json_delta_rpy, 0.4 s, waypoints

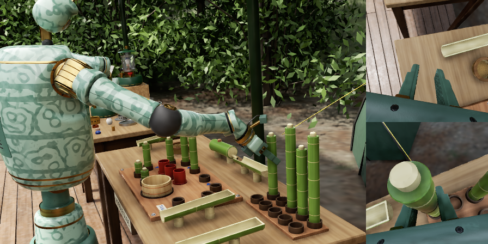R 626 -482 154, 65 -30 -70, -42 -91 0, 30. L 426 389 288, 30 37 -88, 79 -62 1, 28. Base. Camera -401 -1567 660, 51 83 -23, 84 -54 -8

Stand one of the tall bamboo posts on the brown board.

{"right": {"position": {"x": -0.3, "y": 0.9, "z": 19.6}, "rotation": {"roll": 0.1, "pitch": -0.3, "yaw": 0.0}, "grip": 0.19}, "left": {"position": {"x": -0.1, "y": 0.0, "z": 0.0}}}
